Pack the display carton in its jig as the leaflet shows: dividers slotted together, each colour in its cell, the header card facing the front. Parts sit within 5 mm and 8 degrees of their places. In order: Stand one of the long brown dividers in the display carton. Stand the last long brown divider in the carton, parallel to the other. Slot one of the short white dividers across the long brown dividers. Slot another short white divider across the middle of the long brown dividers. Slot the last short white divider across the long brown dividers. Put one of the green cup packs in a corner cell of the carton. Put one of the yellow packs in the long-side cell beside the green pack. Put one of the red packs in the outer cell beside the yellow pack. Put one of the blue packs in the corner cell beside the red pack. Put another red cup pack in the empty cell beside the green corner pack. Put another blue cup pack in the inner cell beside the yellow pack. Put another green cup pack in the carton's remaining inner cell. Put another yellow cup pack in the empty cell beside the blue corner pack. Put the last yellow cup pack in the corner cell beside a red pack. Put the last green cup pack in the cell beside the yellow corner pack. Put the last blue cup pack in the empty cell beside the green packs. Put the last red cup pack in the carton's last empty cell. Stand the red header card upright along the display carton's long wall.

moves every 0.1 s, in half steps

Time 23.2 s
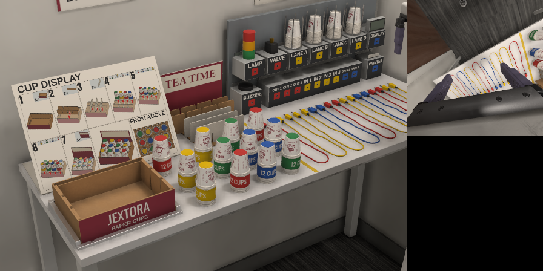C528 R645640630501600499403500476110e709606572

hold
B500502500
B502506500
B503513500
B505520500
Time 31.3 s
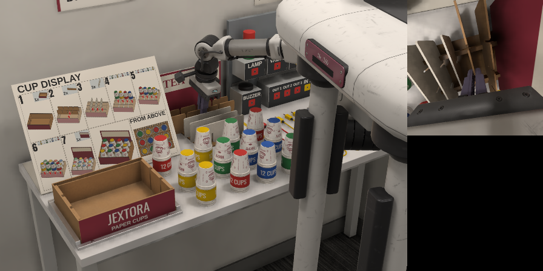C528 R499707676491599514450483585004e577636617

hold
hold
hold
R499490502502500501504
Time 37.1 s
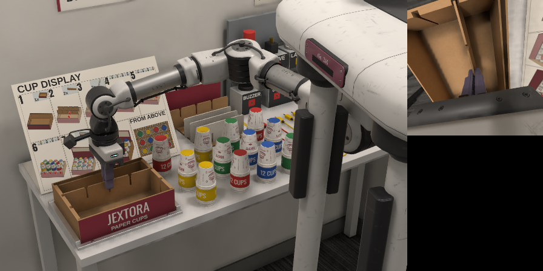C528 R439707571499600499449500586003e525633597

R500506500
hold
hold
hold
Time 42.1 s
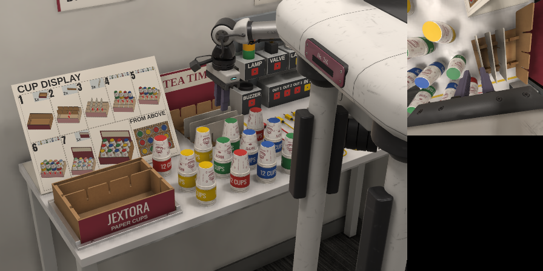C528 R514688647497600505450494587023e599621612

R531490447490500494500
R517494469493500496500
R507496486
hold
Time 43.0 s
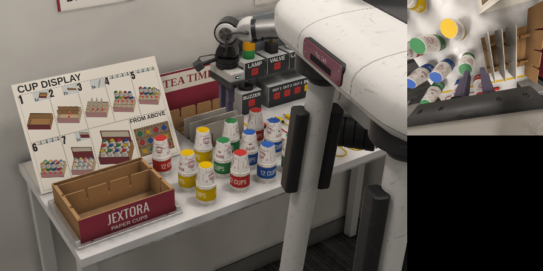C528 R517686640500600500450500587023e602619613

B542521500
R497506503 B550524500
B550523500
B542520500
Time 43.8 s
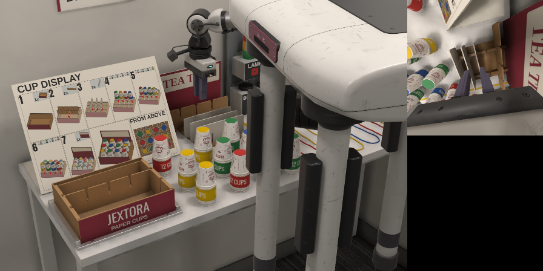C528 R499686663500600500450500587023e583619635

hold
hold
hold
hold
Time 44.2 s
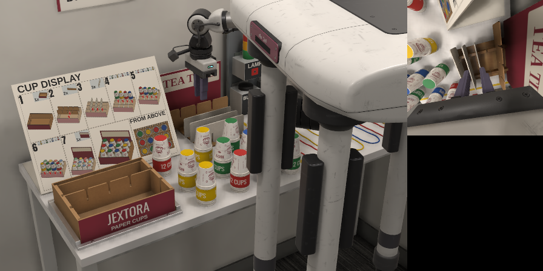C528 R499686663500600500450500587023e584619635

R500486492
R502470481498500499500
R506442466
R513424458495500497500
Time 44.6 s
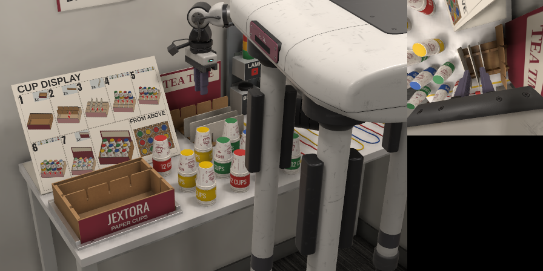C528 R499681659500600499450501587023e585616634

R524412463495500497500
R538416479493500496500e528490487
R554440512493500496500e533508492
R560474543493500496500e528518497
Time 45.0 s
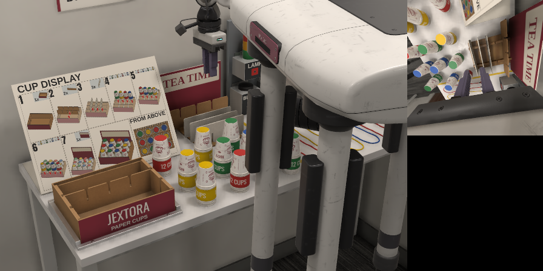C528 R508664656503600494450506586023e590613631

R539512569492500494500
R510542576490498492500e465522519
R477564575488498493500e435528528
R457574570488500493500
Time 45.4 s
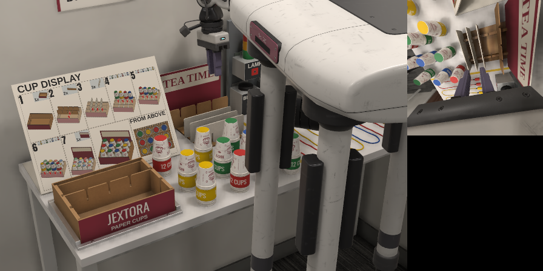C528 R509672671507599487450515585023e585617633

R441576561490500492500
R435578555490498492500
R433574549490498494500
R436570542492498494500
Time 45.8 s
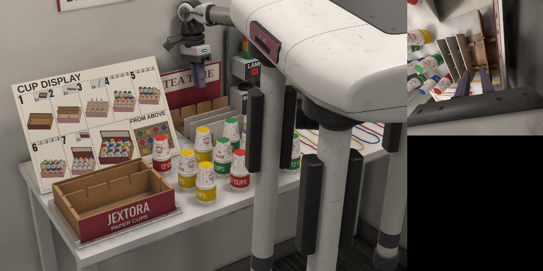C528 R497686681511597479450524583023e564627639

R450554532495500495500
R497506505500500500500
hold
hold
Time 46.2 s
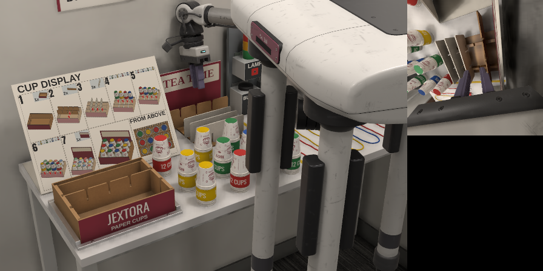C528 R497686681512597479450524583023e562628639

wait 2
R501502498
R504502493
R507502486
R509498486
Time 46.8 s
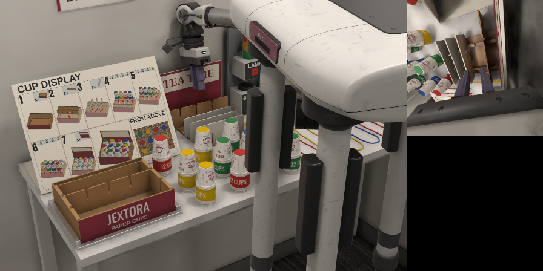C528 R498687679512597479450524583023e564628639

hold
hold
hold
hold
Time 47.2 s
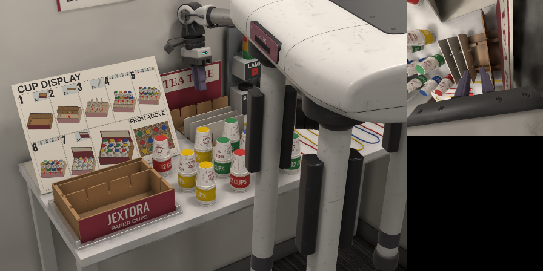C528 R498686678512597479451524583023e565628639

R498502500505500503500
R496506501510500506500
R492510502517500510500
R490512502522500513500
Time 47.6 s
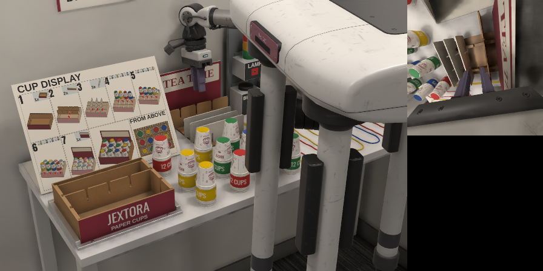C528 R497688679507599487449515585023e569627639

R488514503524500515500
R488514503526500516500
R490514500526500516500
R490514500525500517500
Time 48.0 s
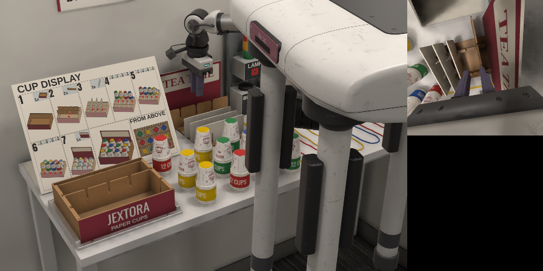C528 R495691679497600505449494586023e577626638

R488512501524500515500
R488512503524500515500
R490510502519500512500
R494508499514500509500
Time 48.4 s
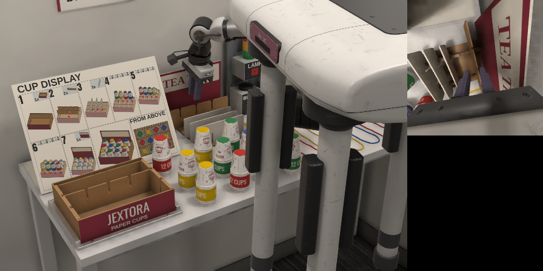C528 R493693680488597520450477584023e583626636

hold
R500500500503500503500
hold
R500500500
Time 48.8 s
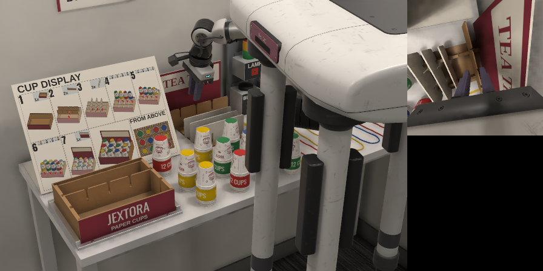C528 R493693680486596523451473583023e585627636

hold
hold
R504512507
R508526515
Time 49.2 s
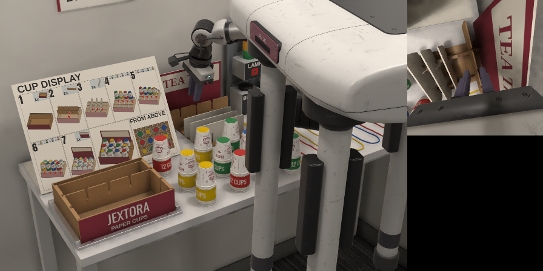C528 R493695680486596523451474583023e585627636

R509546522
R508558525
R505556519
R499542513
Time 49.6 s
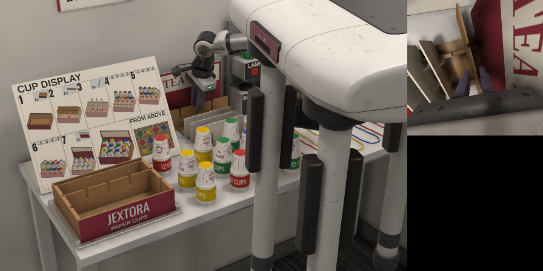C528 R495705685486597522451474583023e585633637

R497522505
hold
hold
R500500500500500500495
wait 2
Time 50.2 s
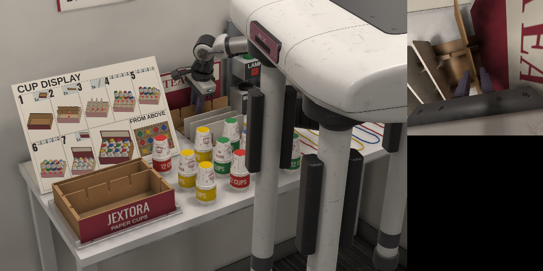C528 R494707685486596523451474583023e584634637

hold
R500500500500500500495
hold
R500500500500500500496
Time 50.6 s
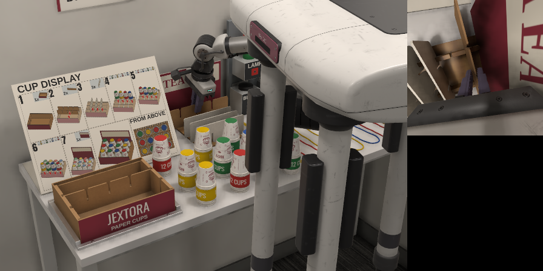C528 R494707685486596523451474583013e584634637

hold
R500500500500500500497
hold
hold
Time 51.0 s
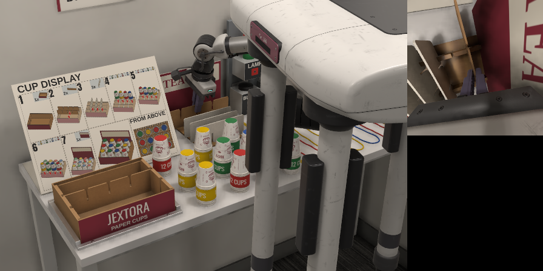C528 R495707684487597522451475583006e584634637

hold
R499490504500500500500
R500480502498500499500
R502474500497500497500
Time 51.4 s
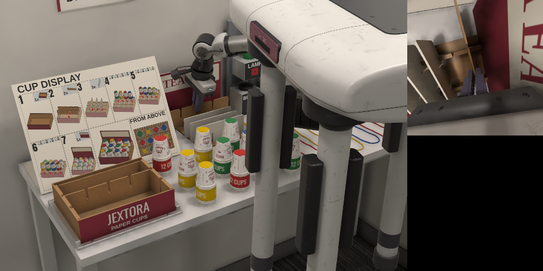C528 R495707684488597520450477584006e583634637

R501476498497500497500
R503482495495500497504
R503484495495500497500
R505480495497500497504
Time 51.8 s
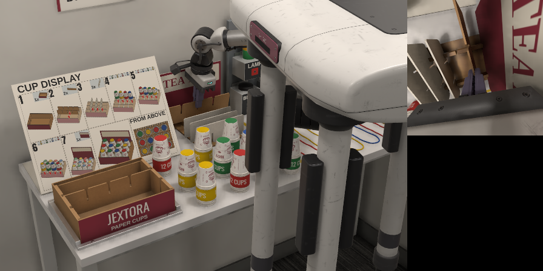C528 R496702683491598515450483585003e582632638

R506474492
R511468487498500499500
R518460479493500497500
R531444464488500495500
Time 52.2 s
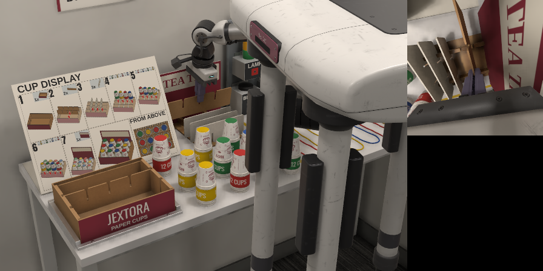C528 R497697681492599514449484585003e584628637

R539430448486500491500
R541424431487500491500
R538430417488500493500
R535442405490500494500
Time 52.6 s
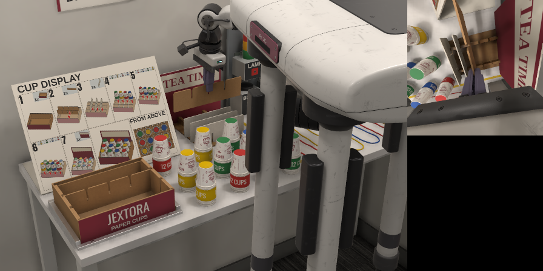C528 R504684670497600506449493586002e591619632

R527454397493500496500
R509466391495500497500
R492474389495500497500
R474482389e487506507
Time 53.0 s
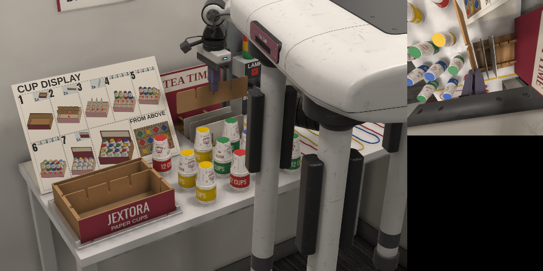C528 R507674647499600502449498586002e596612628

R462486390496500499500e471514517
R452492392
R448492395
R443494398e428498519
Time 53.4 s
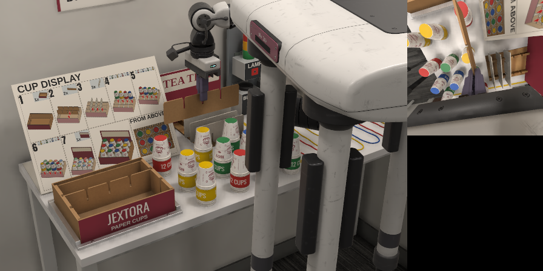C528 R498672625500600501449499586002e588612631

R442494401e420516525
R438496404e410510521
R438496404
R434498405498500500500
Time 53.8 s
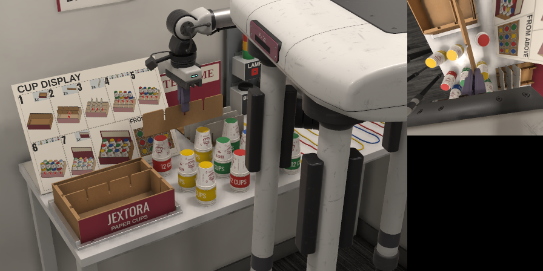C528 R486671606500600501449499586002e571612635

R432500405e390514505
R433504407e385522501
R433510407e385512490
R433514409500500500500
